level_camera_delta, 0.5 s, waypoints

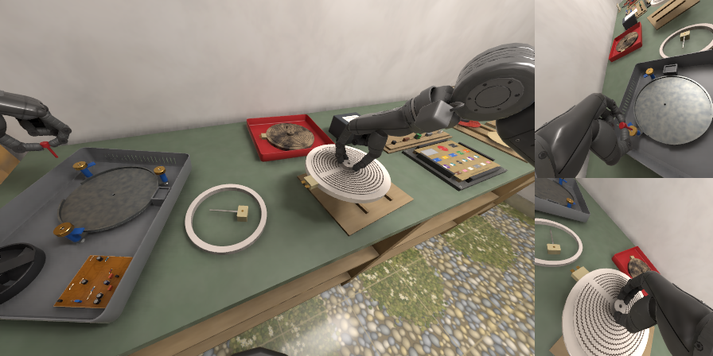R 204 247 315, -1 100 2, -62 -3 78, 19, tips 15 29 124, 23 64 125, 7 62 125, -10 43 56, -22 42 51. L -452 253 317, 0 100 0, -72 0 -69, 2, tips 18 -34 106, 19 -57 108, 7 -45 63, -10 -43 56, -22 -42 51. Base. Head -12 28. Camera 387, 4 70 71, 100 -6 0

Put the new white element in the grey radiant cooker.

R499500500500500500485t502517495i499491497m500492497r500500500l500500500 L500501500500500500498t501495498i501505497m500500500r500501500l500500500 B461612500
